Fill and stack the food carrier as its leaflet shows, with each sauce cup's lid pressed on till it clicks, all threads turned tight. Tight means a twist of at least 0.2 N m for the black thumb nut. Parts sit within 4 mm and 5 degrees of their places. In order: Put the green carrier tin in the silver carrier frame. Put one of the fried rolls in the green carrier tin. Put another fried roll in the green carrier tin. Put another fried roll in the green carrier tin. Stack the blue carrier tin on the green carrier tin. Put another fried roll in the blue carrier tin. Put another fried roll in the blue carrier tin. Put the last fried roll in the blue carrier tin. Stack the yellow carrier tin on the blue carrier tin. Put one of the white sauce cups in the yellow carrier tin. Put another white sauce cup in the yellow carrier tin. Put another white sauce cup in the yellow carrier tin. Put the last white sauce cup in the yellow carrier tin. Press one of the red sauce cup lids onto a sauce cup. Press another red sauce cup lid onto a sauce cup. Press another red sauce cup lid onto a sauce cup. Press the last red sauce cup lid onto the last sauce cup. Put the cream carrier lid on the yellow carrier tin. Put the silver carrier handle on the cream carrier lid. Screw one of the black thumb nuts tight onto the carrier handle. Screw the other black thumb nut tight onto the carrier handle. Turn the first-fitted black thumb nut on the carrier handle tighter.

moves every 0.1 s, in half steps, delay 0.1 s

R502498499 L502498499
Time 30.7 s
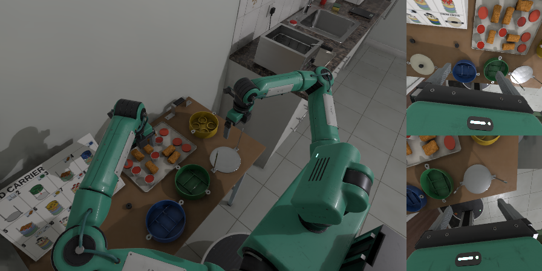C551 R555688414501600500569500573110e639645451 L462682373500600500569500572110e454639280

B502496501
B508486503
B516474506
B522463509
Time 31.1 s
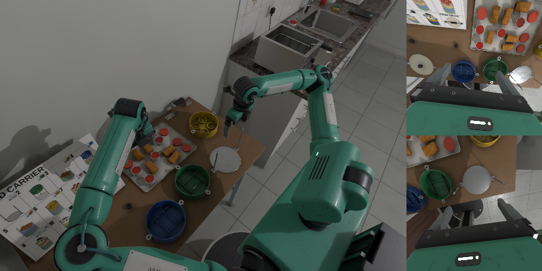C551 R555687419501600501568499574110e639645459 L463682377500600500568500573110e455639286

B526455510
B529451511
B528452511
B525456510
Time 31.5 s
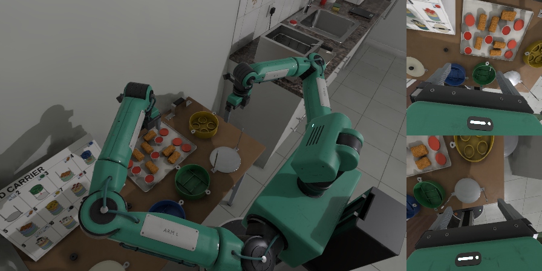C551 R557688443501600500565500576110e639645483 L466682397500600499566500575110e461639305

B520465508
B514477506
B506490503
hold
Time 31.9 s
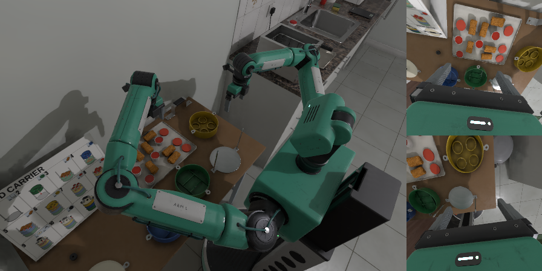C551 R557688455501600500564500577110e638645496 L467682407500600499564501576110e464639314

hold
hold
hold
hold
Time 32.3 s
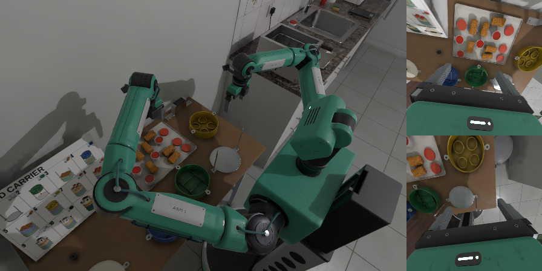C551 R557688453501600500564500577110e638645495 L467682406500600500564500576110e464639314

hold
hold
R508494524 L519520485500482500460
R515490556 L537546476500464500460
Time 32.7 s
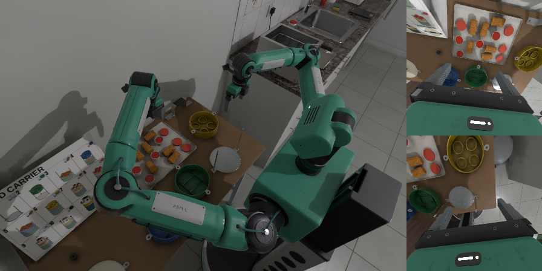C551 R558688456501600500564499577110e640646496 L468684405500600500560500580109e464640313

R520486583 L551568468500448500460
R523484596 L559578462500438500479
R523484603501500502500e544514499 L566586457500434500500e493518475
R524484600e538508496 L566586457502432499500e494516479
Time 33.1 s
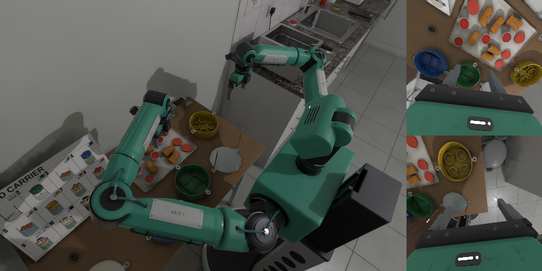C551 R562685476500600499564500577110e650650496 L481701398500600499520501598066e462644307

R521486580 L567584459502432499500
R514490555 L564584459500434500500
R506494528 L564586459500434500500
L562584460502434499500
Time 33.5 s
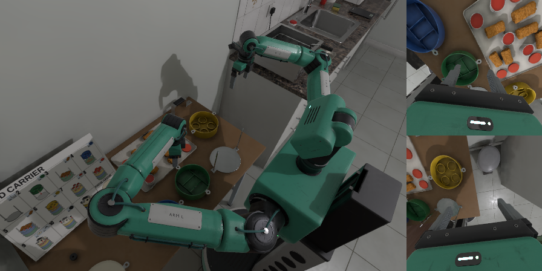C551 R565683489500600499564500577110e655651496 L496720389499600500469500595066e460649305

R502498499 L562582460502434499500e494526509
L561580458502434499500e495526514
L550566467500448500500
L537548476500462500500
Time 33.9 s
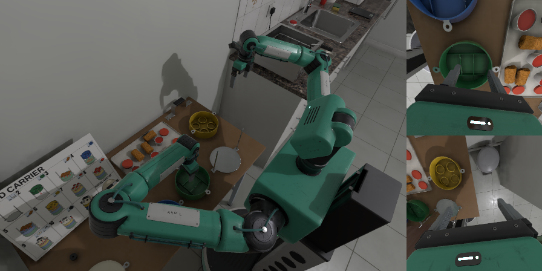C551 R565683490500600500564500577110e655651496 L508737381499600500430499572066e459654307

L520524487500480500500
hold
hold
hold
hold
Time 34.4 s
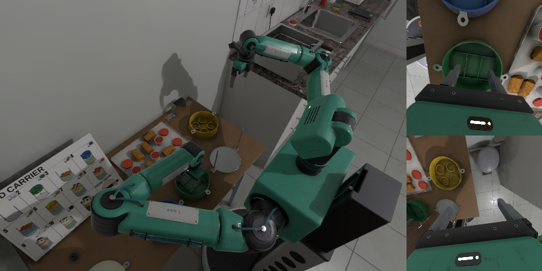C551 R565683490500600500564500577110e655651496 L511741380500600500424500565066e459656309

hold
R501496494
L500498497
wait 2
L503516498502498499500
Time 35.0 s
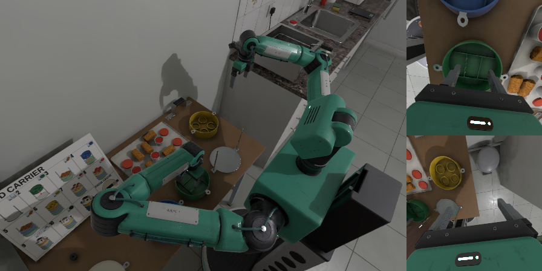C551 R565683489500600500564500577110e655651496 L511740380500600500424500565066e459656308

L506536498
L506548498
L504550499500500500500
L502544499e499522516
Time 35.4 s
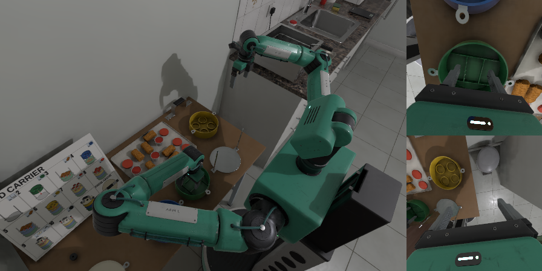C551 R565683489500600500564500577110e655651496 L512750380500600500423500564066e458662311

L500536497
L500520497
L500506497
hold
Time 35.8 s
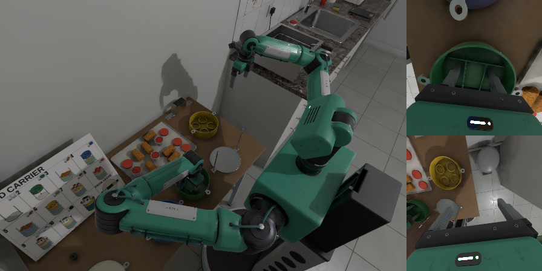C551 R565683489500600500564500577110e655651496 L512755380500600500423500564066e458665312

hold
L500498497500500500460
L500498497500500500460
L502498499500500500460
L502498499500500500490
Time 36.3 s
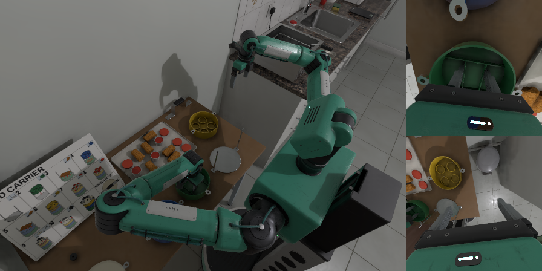C551 R565683489500600500564500577110e655651496 L512755380500600500423500564049e458665312

L500482497500500500490
L500456497500500500490
L502426499
L502400499e507442480
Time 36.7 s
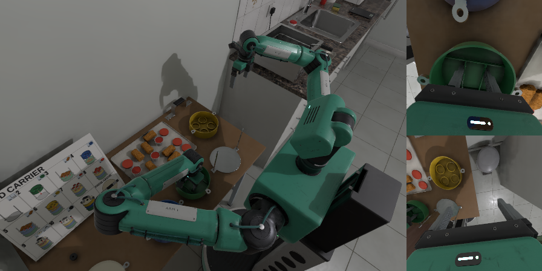C551 R565683489500600500564500577110e655651496 L512749380500600500423500564049e458660310

L502388499e509434476
L502386499e512438476
L506388505500506500500e512444486
L512390516500516500500e514448502
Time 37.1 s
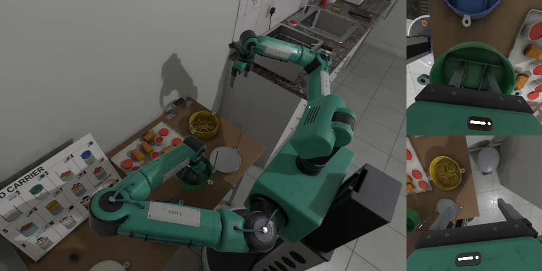C551 R565682489500600500564500577110e655651496 L512725380500600500424500565049e461646305

L523398530500528500500e517452525
L535408549500544500500e517460552
L546432563500558500500e518470577
L552458571500566500500e520484593
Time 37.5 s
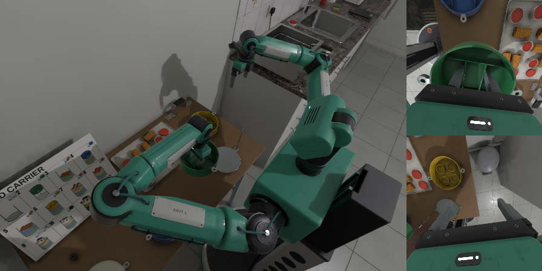C551 R565682489500600500564500577110e655651496 L517704389500600500444500583049e465637316

L554478577500570500500e521500600
L554494577502570499500e525508599
L555502576502570499500
L554502574502570499500
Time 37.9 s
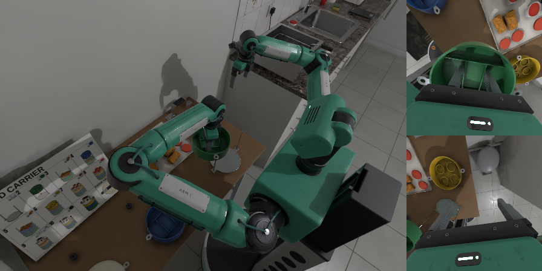C551 R565683489500600500564500577110e655651496 L529701406500600499494501600049e470637338

L554504574502570499500
L553510576503572500500
L548528569503564500500
L542556558500554500500e533542570
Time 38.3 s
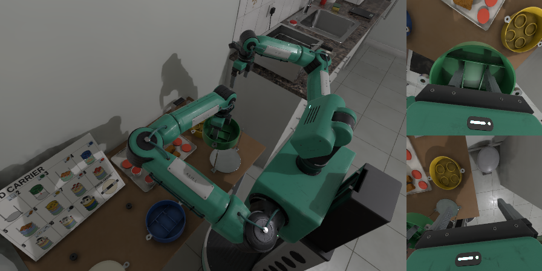C551 R565683489500600500564500577110e654651496 L539702421500600500541500591049e476642353

L529570538500538500500e523542550
L513564517503518500500
L501542502503506500500
L499516496
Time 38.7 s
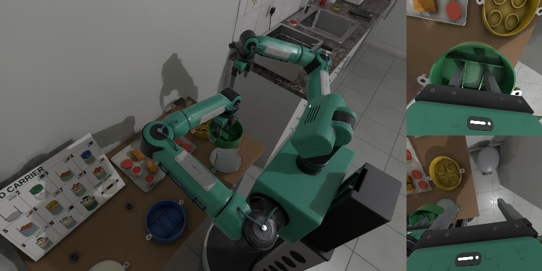C551 R565683490500600500564500577110e654651496 L546716431500600500566500575049e482650365

hold
hold
hold
L511498484
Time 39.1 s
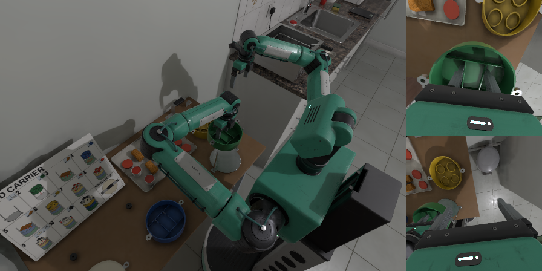C551 R565683489500600500564500577110e654651496 L546718431500600500567500575049e481652365

L523500470499502498500
L529500465
L529502465
L521504474
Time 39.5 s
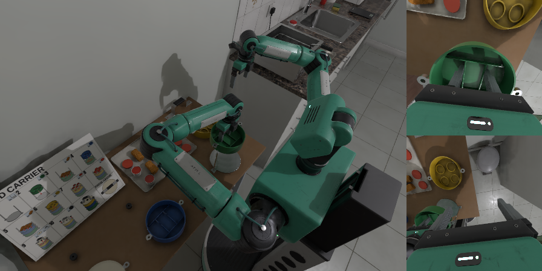C551 R565683489500600500564500577110e654651496 L551719426500600500567500574049e481651365

L512508486
L507510492
L502510496
L499506496
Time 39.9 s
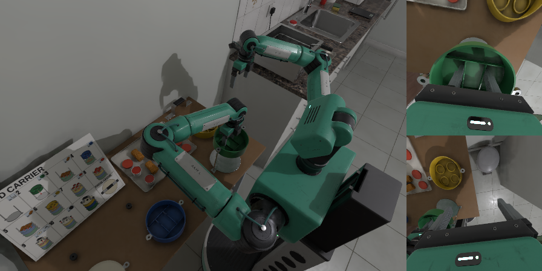C551 R565683489500600500564500577110e654651496 L553721423501600500567500574049e482653365

hold
L500496497
hold
hold
hold
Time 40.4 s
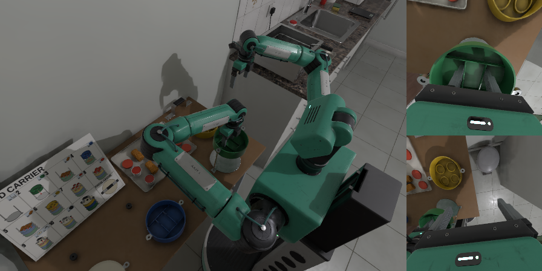C551 R565683489500600500564500577110e654651496 L553722423501600500567500574049e481653365

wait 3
L502520496
L502546496
L500558497
L499562498
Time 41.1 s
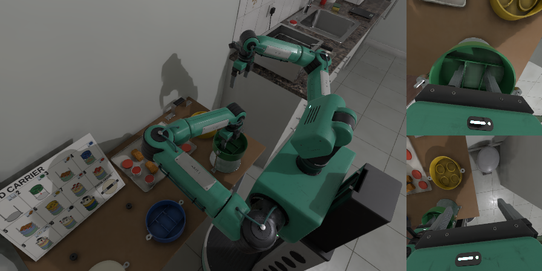C551 R565683489500600500564500577110e654651496 L553729423501600500567500574049e481656366

L500562497e502534509
L500560497e506532511
L500562497e504532509
L500560497e503538508
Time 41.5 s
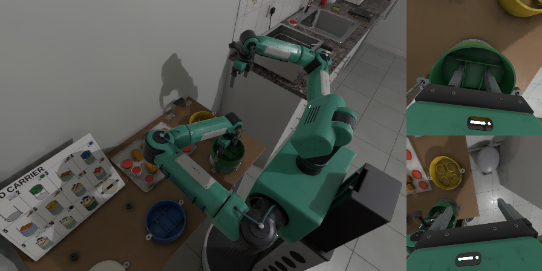C551 R565683489500600500564500577110e654651496 L553745423501600500567500574049e482665369

L500546497e506532508
L500532497
L500514497
L500500497
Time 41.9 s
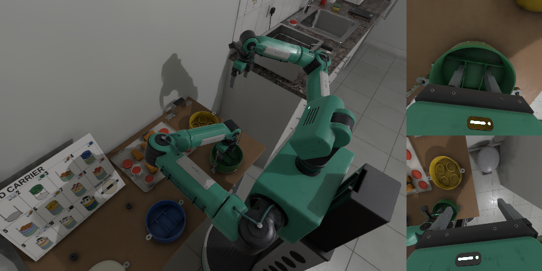C551 R565683489500600500564500577110e654652496 L553754423501600500567499574049e482670369

hold
hold
L500498497
L500500497
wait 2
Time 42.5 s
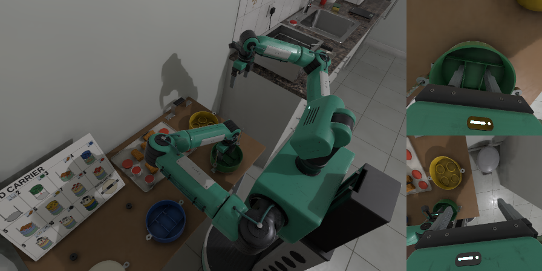C551 R565683489500600500564500577110e654652496 L553754423501600500567499574049e482670369

L500500497500500503514
hold
hold
hold
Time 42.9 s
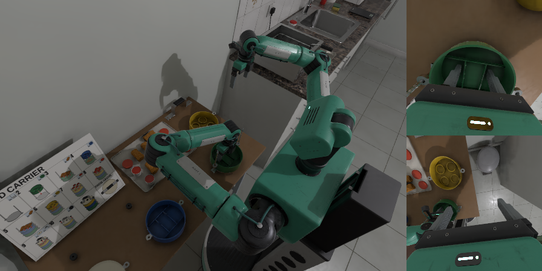C551 R565683489500600500564500577110e654652496 L554754423500600500567500574063e483670370

L499494498
L499466498
L498434497
L489410498
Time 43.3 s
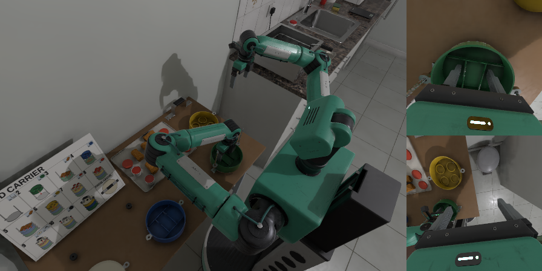C551 R565683489500600500564500577110e654652496 L553749423500600500567500574063e482666369

L472404499500502500500
L436430501
L401468505499502498500
L382496507
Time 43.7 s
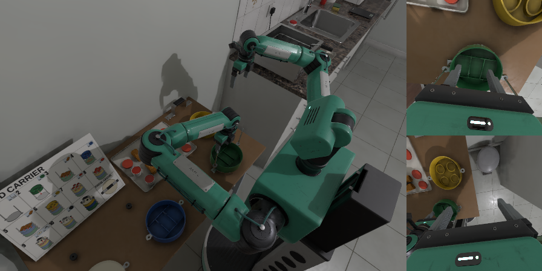C551 R565683489500600500564500577110e654652496 L543732424500600500568500573063e475659359

L381510505500502500500
L385514505e471512452
L384514506501502502500e474508452
L385514507500504500500
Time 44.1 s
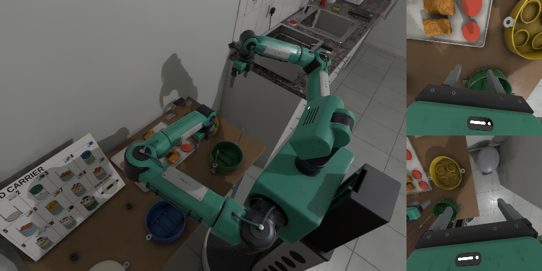C551 R565683489500600500564500577110e654652496 L517735425501600500569500572063e468661346

L384514506
L384514506501502502500
L382514507501502502500
L384514506
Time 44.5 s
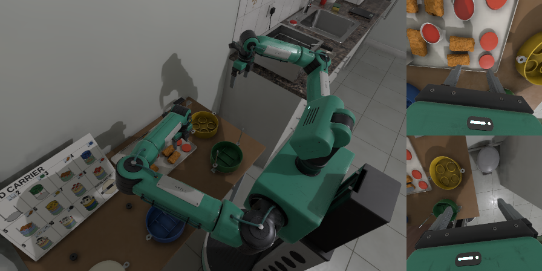C551 R565683489500600500564500577110e654652496 L494738427501600500571500571063e465664340

L384514506501502502500
L386512506
L391512505501502502500
L410510504e504512515
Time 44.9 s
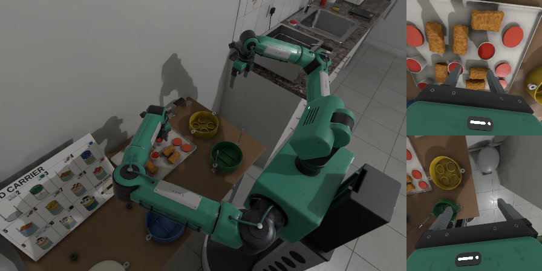C551 R565683489500600500564500577110e654652496 L465742429501600500572499570063e463670337

L435506504
L467500503501502502500
hold
hold
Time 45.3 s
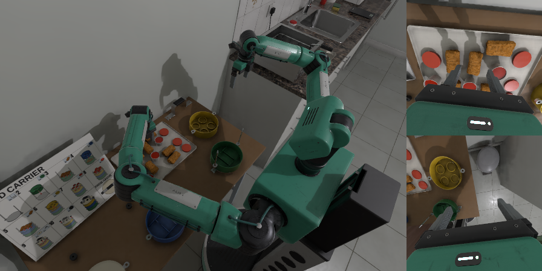C551 R565683489500600500564500577110e654652496 L453743430501600500573499569063e464670338

hold
L502522499498498501488
L500544500500496503500
L500550500
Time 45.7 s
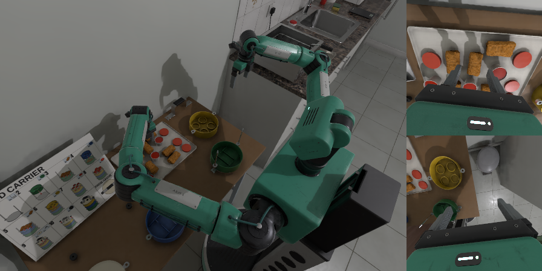C551 R565682489500600500564500577110e654652496 L453745430500600500572500569057e464671339

L500542497
L502524496
hold
hold
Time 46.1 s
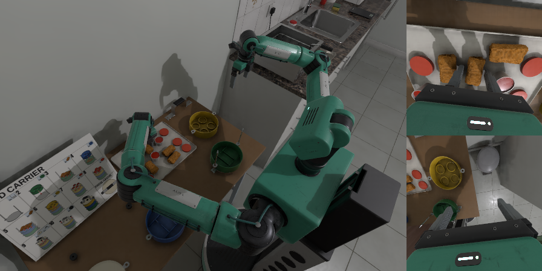C551 R565683489500600500564500577110e654652496 L453754430499600500572501570051e464676340

L500498497500500500497
L500498497500500500496
hold
L500498497500500500497
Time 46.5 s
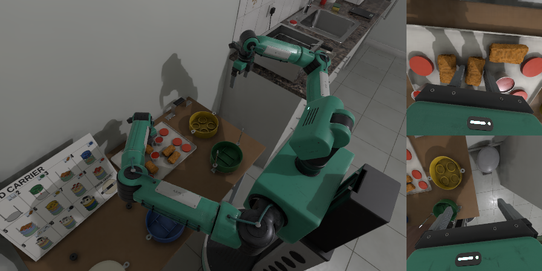C551 R565683489500600500564500577110e654652496 L453754430499600500572501570047e464676340

hold
L502498499502500499497
hold
L500498497500500500497
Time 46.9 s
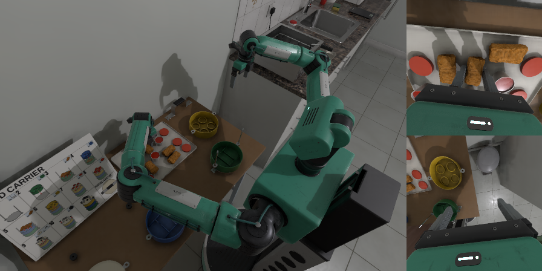C551 R565683489500600500564500577110e654652496 L453754430500600500572500570041e464676340

hold
L500498497500500500497
hold
hold
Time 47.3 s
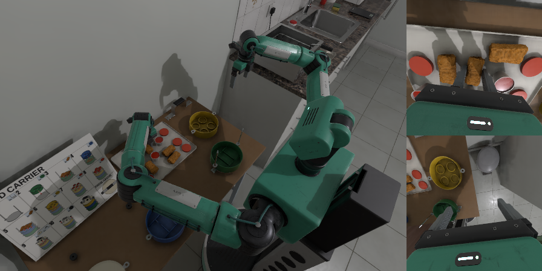C551 R565683489500600500564500577110e654652496 L453754430500600500572500570036e464676340

L500498497500500500497
hold
L500494497
L502470499500500500497
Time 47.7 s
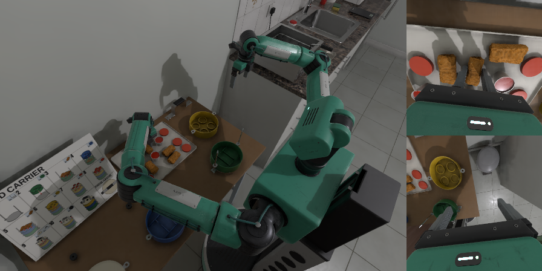C551 R565683489500600500564500577110e654652496 L453754430500600500572500570034e464676340

L506440498
L526418495
L550410492
L576430490500498500500
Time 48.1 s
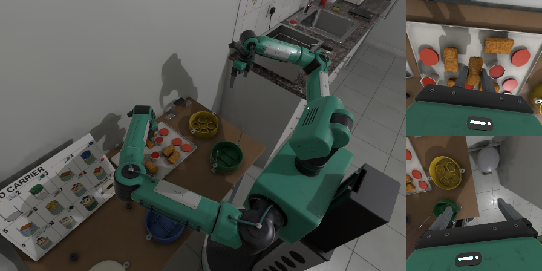C551 R565683489500600500564500577110e654652495 L459738429500600500572500570032e464667337

L596456487e501468494
L609476488500498500500e504476505
L612484488e506484511
L615490485499498498500e509486518
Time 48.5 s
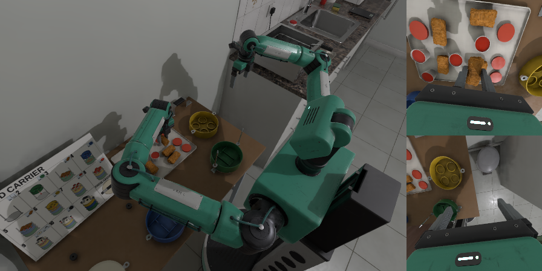C551 R565683489500600500564500577110e655652496 L478732428499600500571501571032e464662336

L613488487
L613488487
L613488487500498500500
L613488487
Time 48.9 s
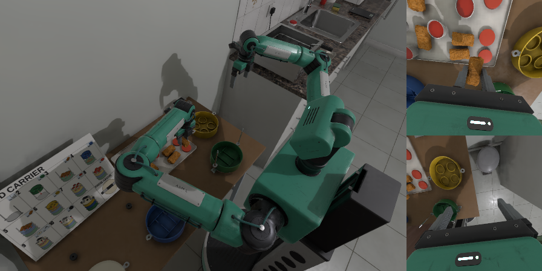C551 R565683489500600500564500577110e654652496 L506729425499600500569501572032e467658342

L613488487500498497500
L613488487e527484545
L612488485e530484550
L612488485500498500500e534490555
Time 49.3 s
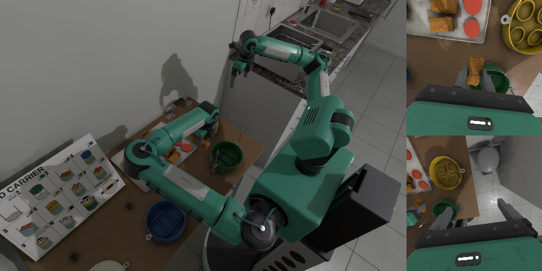C551 R565683489500600500564500577110e654652496 L528727423500600500569500573032e471655350

L610492486e539492558
L602510488e543502560
L587532489500498500500e540514555
L556546490
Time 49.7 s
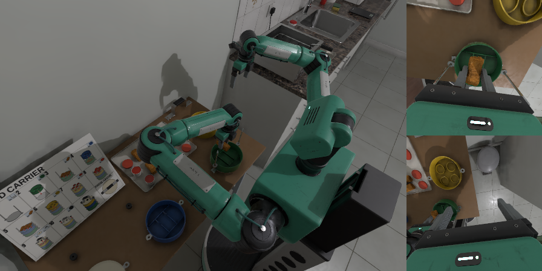C551 R565683489500600500564500577110e654652496 L553730421499600500568501574032e482654366

L524546495
L505530496
hold
L502498499
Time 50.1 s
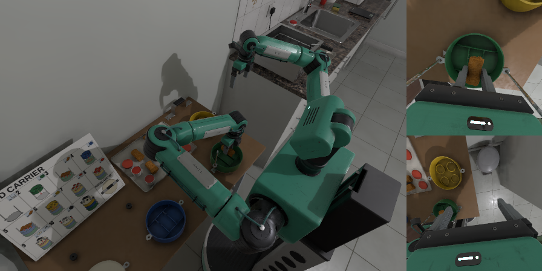C551 R565683489500600500564500577110e654652496 L556736420499600500567501574032e483658368

hold
hold
hold
L499520496
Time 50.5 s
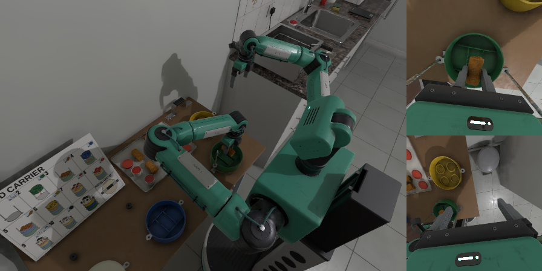C551 R565683489500600500564500577110e654652496 L556736421499600500567501574032e483658368

L499540496502500499500
L499550496
L499550498
L500544497
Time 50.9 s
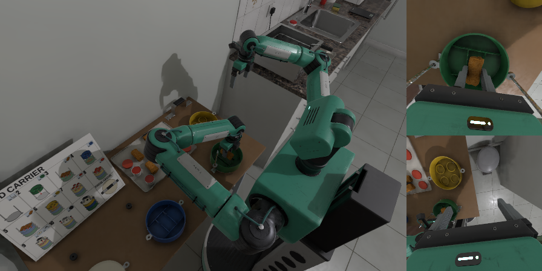C551 R565683489500600500564500577110e654652496 L556747420500600500567500574032e483664370

L500532497
L500516497
hold
L500498497
